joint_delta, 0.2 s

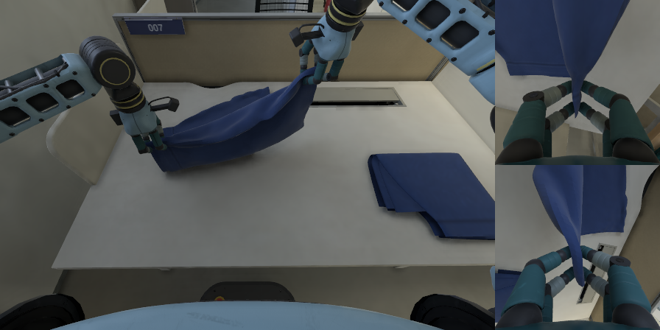R joints 98 36 -77 84 86 -93 31, 578 -154 1030, 27 8 -96, 91 28 29, 0, tips 19 -9 129, 19 7 128, -19 8 129, -19 -7 129. L joints 85 56 -82 106 88 -94 66, 472 240 900, 2 1 -100, -95 -30 -2, 1, tips 18 9 129, 19 -9 128, -19 -7 128, -19 8 129. Torso joints 619. Base. Head 0 55. Camera 126 0 1308, 57 0 -82, 0 -100 0

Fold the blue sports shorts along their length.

R506466500447489505479500t500524485i500467475m500465473r500535472 L504488503470504492483499t500475484i500534475m500533475r500466474 B500500500 E500500
